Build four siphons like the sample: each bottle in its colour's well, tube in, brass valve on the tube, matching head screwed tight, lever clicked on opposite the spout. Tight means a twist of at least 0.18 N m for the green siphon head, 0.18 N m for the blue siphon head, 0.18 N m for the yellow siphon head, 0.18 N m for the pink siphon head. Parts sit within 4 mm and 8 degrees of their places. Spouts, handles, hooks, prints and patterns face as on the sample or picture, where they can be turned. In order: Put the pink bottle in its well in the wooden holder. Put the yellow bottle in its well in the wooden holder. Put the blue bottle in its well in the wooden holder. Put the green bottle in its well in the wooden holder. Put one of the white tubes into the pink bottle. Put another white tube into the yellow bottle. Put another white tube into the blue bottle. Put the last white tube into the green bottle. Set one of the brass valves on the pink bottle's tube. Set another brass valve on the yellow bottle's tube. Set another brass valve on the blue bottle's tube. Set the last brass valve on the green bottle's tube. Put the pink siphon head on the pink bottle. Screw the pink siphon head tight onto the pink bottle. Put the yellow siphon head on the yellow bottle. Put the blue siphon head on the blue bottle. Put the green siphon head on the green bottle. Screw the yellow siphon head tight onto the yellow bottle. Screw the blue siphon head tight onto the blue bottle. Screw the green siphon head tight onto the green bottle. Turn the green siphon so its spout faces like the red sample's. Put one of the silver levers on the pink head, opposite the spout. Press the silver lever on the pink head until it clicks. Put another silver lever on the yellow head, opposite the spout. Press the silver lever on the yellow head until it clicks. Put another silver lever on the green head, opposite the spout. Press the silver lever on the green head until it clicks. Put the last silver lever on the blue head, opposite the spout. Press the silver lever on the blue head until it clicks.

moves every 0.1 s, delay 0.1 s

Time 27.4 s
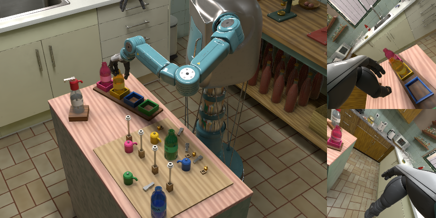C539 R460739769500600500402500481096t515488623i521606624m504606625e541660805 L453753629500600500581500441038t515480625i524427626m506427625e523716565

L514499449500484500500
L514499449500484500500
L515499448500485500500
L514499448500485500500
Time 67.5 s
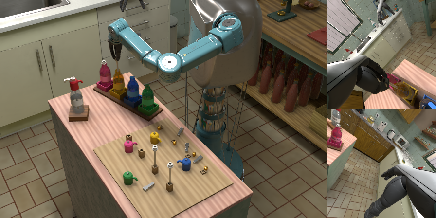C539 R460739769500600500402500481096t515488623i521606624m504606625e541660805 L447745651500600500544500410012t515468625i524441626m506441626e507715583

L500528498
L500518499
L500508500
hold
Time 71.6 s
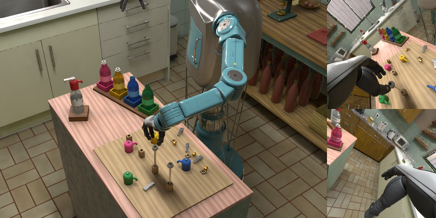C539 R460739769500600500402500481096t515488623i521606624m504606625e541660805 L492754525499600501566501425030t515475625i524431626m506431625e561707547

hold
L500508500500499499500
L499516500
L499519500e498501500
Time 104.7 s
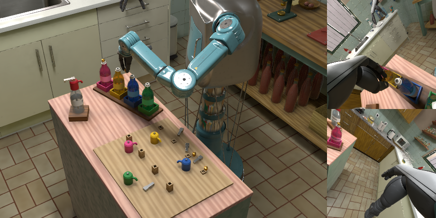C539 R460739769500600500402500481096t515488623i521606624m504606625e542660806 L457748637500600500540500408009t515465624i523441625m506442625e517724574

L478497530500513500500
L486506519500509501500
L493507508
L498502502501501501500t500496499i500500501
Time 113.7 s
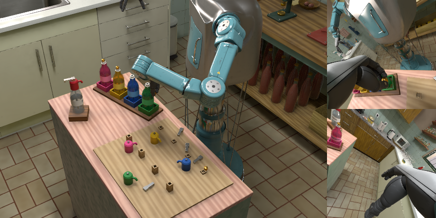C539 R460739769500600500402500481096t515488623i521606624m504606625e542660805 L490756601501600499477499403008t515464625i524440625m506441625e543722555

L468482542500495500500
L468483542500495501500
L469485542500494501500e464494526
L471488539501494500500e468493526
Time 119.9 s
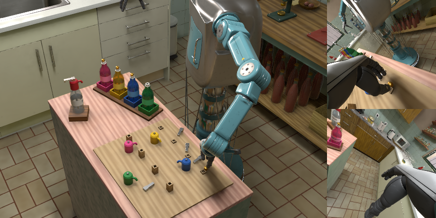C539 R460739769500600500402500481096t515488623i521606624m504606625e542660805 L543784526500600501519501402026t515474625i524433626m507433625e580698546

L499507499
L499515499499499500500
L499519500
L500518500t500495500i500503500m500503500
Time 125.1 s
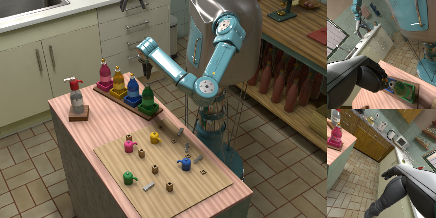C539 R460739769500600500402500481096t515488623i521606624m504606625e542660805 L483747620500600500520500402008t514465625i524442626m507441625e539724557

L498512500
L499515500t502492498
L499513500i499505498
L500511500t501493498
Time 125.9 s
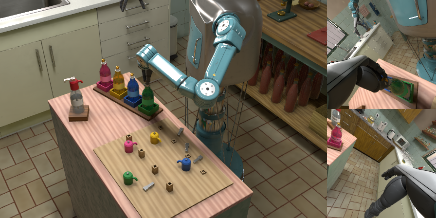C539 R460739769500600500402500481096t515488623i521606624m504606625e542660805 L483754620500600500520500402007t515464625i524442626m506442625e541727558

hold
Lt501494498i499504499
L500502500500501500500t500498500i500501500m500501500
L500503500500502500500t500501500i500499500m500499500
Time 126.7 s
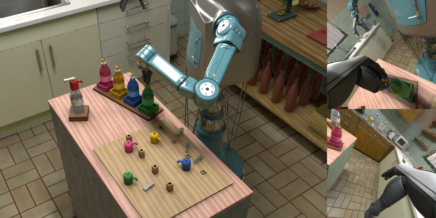C539 R460739769500600500402500481096t515488623i521606624m504606625e542660805 L483755620500600500519500402010t514466625i524440626m506440625e541727558

L500488500500499500500t501508500i500493500m500493500
L499477498500498500500t501501499i500500499m500501500
L497476490500495500500t501503499i500497499m500497500
L495483480500492500500t500508500i499492500m500492500
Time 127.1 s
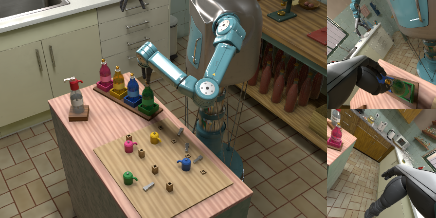C539 R460739769500600500402500481096t515488623i521606624m504606625e542660805 L483750619500600500521500402022t515472625i524435626m506434625e540725558

L491497468500489500500t500514500i499485500m500486500
L488510458500487500500
L487519454500486500500i500494500
L487523455500486501500
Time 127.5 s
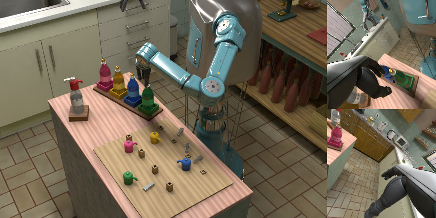C539 R460739769500600500402500481096t515488623i521606624m504606625e542660805 L479748607500600500536500407044t515483624i523423625m506423625e545722554

L487524456500486501500
L487524455500486500500e513498496
L488524455500486500500e509498497
L488524455499486500500
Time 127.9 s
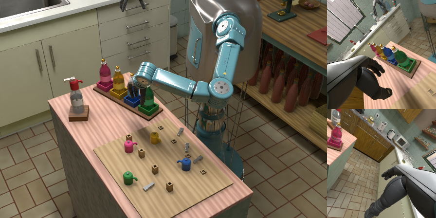C539 R460739769500600500402500481096t515488623i521606624m504606625e542660805 L473758587500600501554501416048t515485624i524421626m506422625e552721552

L487524456499486500500
L487524457499486501500
L488526458499486501500
L489527460500486500500
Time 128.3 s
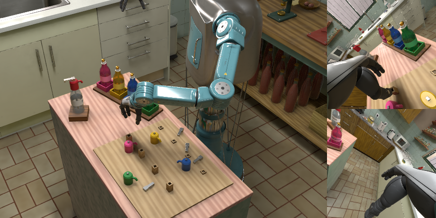C539 R460739769500600500402500481096t515488623i521606624m504606625e542660805 L468768568500600500571500429048t515485624i524421626m506422625e553723552

L491526471500488500500
L495523483499492500500
L498514493499496500500
hold
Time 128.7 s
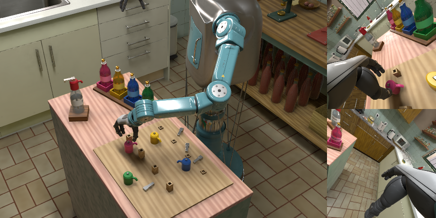C539 R460739769500600500402500481096t515488623i521606624m504606625e542660805 L464779555500600501582500442048t515485624i524421626m506422625e551726554

hold
hold
L500500500
L500501500
L500508500500501500500
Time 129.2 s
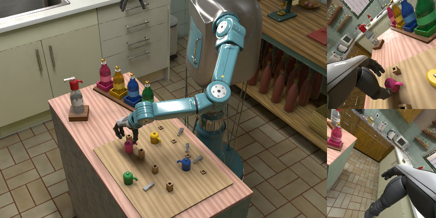C539 R460739769500600500402500481096t515488623i521606624m504606625e542660805 L464781555500600500582500443048t515485624i524421626m506422625e551727554

L500515500500502500500
L500518500
L500517500t500497500i500503500m500503500
L500512500t500494500i500505500m500505500
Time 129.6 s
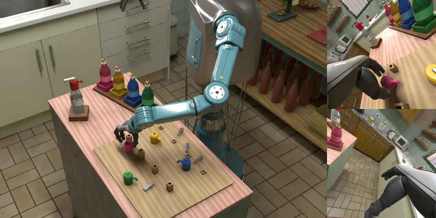C539 R460739769500600500402500481096t515488623i521606624m504606625e542660805 L464787555500600500581500442048t515485624i524421626m506422625e550729556

Li500505500
L500501500t500495500i500505500m501505500
Lt500496500i500505500m501505500
Lt500496500i500505500m500505500
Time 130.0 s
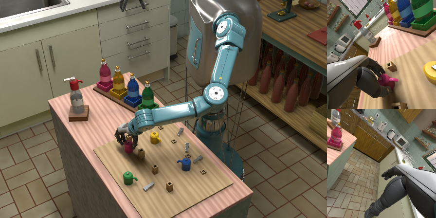C539 R460739769500600500402500481096t515488623i521606624m504606625e542660805 L464789555500600500581500442036t515479624i524428626m506428625e549730557

Lt500496500i500506500m500505500
Lt500500499i500501500m500501500
Lt500496499i500502499m500502499
Lt501491498i500503499m500503498
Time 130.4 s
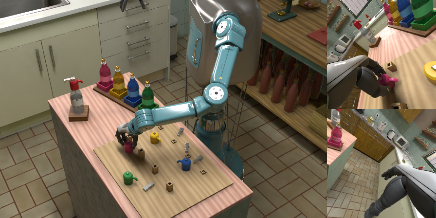C539 R460739769500600500402500481096t515488623i521606624m504606625e542660805 L464789555500600500581500442033t515479624i524431626m507431626e549730556

L500499500t501489498
L500490500i499504499m500504499
L499480501
L497468507t500492499
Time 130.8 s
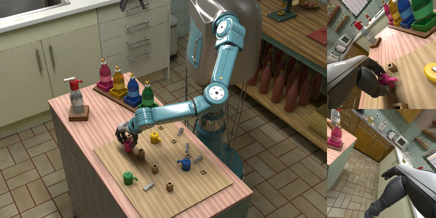C539 R460739769500600500402500481096t515488623i521606624m504606625e542660805 L464787555500600500581500442031t515477624i524431625m507431625e550730556

L495459515
L492458525e499485494
L489464535500499500500e494489497
L486472542e489495501
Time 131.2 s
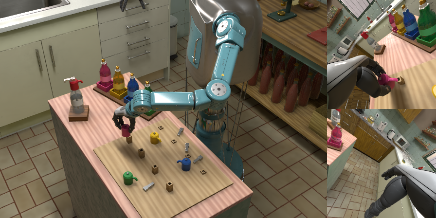C539 R460739769500600500402500481096t515488623i521606624m504606625e542660805 L461770563500600499581500442031t515477624i524431625m507431625e550724553

L485478547
L484482549
L484485550501499500500
L484486550
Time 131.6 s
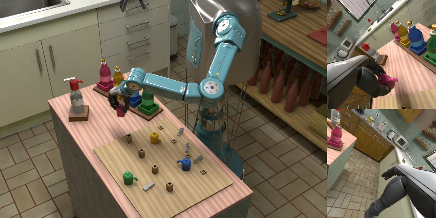C539 R460739769500600500402500481096t515488623i521606624m504606625e541660805 L456762580500600499582500442031t515477624i524431625m507431625e544724555

L484486550
L484485550
L484486549
L484486549
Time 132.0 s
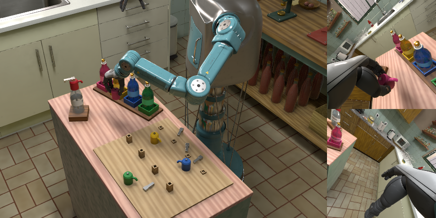C539 R460739769500600500402500481096t515488623i521606624m504606625e542660805 L448755604500600500582500443031t515477624i524431625m507431625e532725562

L484485550500499501500
L484486550
L484486550
L484486549
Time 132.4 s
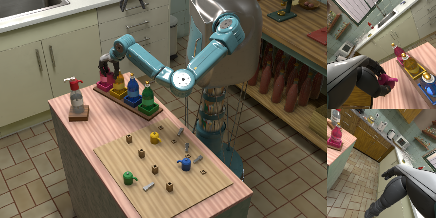C539 R460739769500600500402500481096t515488623i521606624m504606625e542660805 L441749626500600500583500444031t515477624i524431625m507431625e519725573

L484485549
L484485550501499500500
L484486550
L484488549e478484537
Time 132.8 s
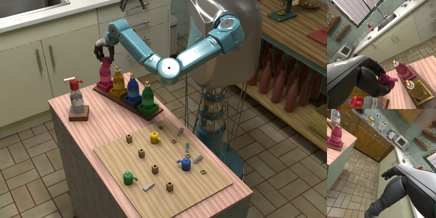C539 R460739769500600500402500481096t515488623i521606624m504606625e542660805 L435742647500600500583500445031t515477624i524431625m507431625e506721588

L485492546
L489500535500499501500
L493508523
L497507510
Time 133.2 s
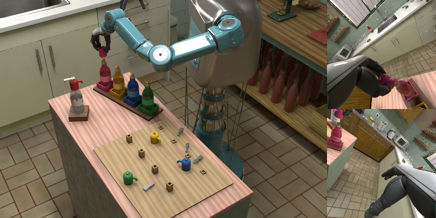C539 R460739769500600500402500481096t515488623i521606624m504606625e541660805 L429741665500600500584500446031t515477624i524431625m507431625e499716603

hold
hold
hold
L499508499t501491498
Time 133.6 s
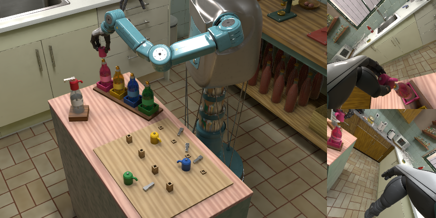C539 R460739769500600500402500481096t515488623i521606624m504606625e541660805 L429742666499600500584501446031t515477624i524431625m507431625e498717605

L499516499
L500519499
L500517499
L500513500
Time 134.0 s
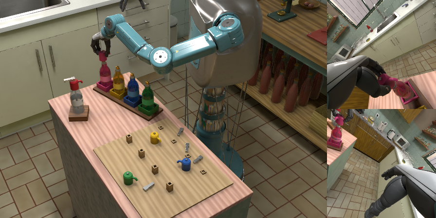C539 R460739769500600500402500481096t515488623i521606624m504606625e542660805 L429748666499600500584501446031t515477624i524431625m507431625e499720605

L500511500
L500509500
L500508499
L500505499
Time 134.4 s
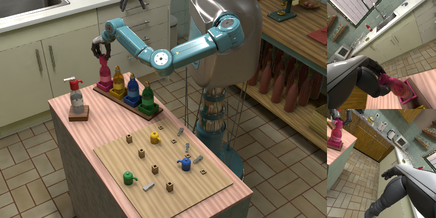C539 R460739769500600500402500481096t515488623i521606624m504606625e542660805 L428753666499600500584501446031t515477624i524431625m507431625e500722605

hold
L500503500499500499500
hold
L501502500
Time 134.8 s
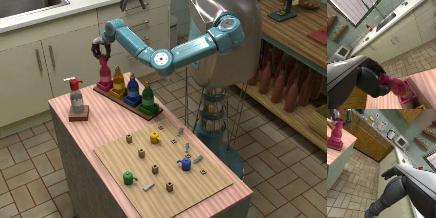C539 R460739769500600500402500481096t515488623i521606624m504606625e542660805 L428753666500600500584500445030t515476624i524431625m507431625e500722605

L501502500t501494499i500504499m500504499
L500502500500501500500t500498500i500501500m500501500
L500502500500502500500t500501500i500499500m500499500
L500502500500500500500t500501500i500498500m500499500
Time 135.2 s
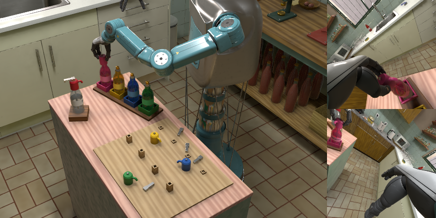C539 R460739769500600500402500481096t515488623i521606624m504606625e541660805 L428753666500600500583500445032t515477624i524430625m507430626e500722605

Lt500502500i500498500m500498500
L501501500500499500500t500502500i500498500m500498500
L501499500t500506500i500494500m500494500
L500491500t500507500i500493500m500493500
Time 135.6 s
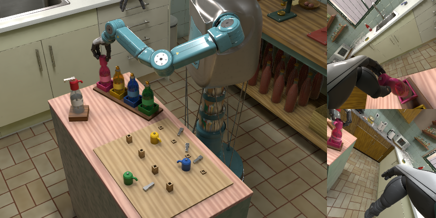C539 R460739769500600500402500481096t515488623i521606624m504606625e541660805 L429754666500600500584500445037t515479624i524428625m507428626e500723605

L500482500t500505500
L500472500
L500467500
L500468500
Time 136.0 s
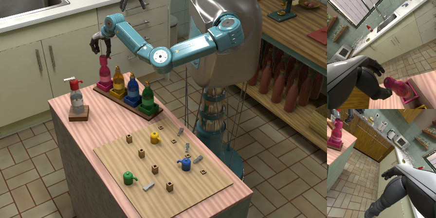C539 R460739769500600500402500481096t515488623i521606624m504606625e542660805 L429745666499600500584500445048t515485624i524421625m507421626e499719605

L500474500
L500484501
hold
L500500500
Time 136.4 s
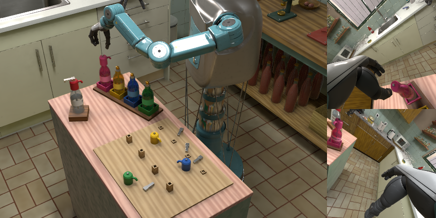C539 R460739769500600500402500481096t515488623i521606624m504606625e542660805 L429735666499600500584500445049t515485624i524421625m507421626e497714606

hold
B500499500
B504491501
B511478503
B516466505
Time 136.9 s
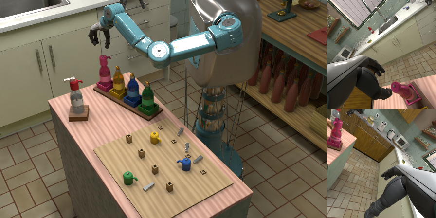C539 R459738770500600500402500480096t515488623i521606624m504606625e540660807 L428735667499600500584501446049t515485624i524421625m507421626e496713607

B518461505
B517464505
B512475503
hold
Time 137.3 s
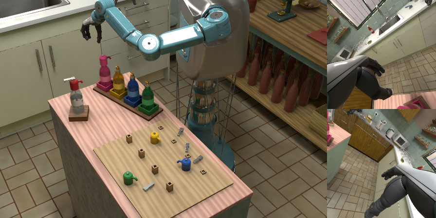C539 R446739785500600500402500479096t515488623i521606624m504606625e528660820 L416736681500600500585500447049t515485624i524421625m507421626e487714620

hold
hold
hold
hold
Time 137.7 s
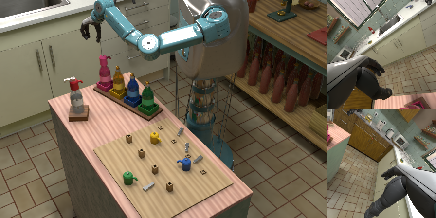C539 R446739784500600500402500479096t515488623i521606624m504606625e526660822 L416735680499600500585500447049t515485624i524421625m507421626e486713622

hold
hold
hold
hold
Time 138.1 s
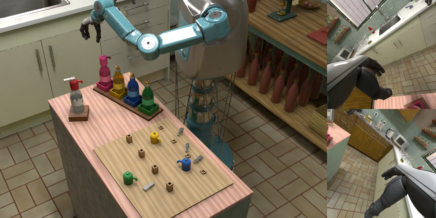C539 R446739784500600500402500479096t515488623i521606624m504606625e526660822 L416736681499600500585500447049t515485624i524421625m507421626e486713622

R500500499500499500500 L500501500500499500500
R500499492500495503500t500506501i500494501m500494500 L502503497500494500500t500502500i500498500m500498499
R500499484500491505500t500511501i500489501m500488500 L505505494500489500500
R499501478500487507500t500511501i500488501m500488500 L506508493500484500500
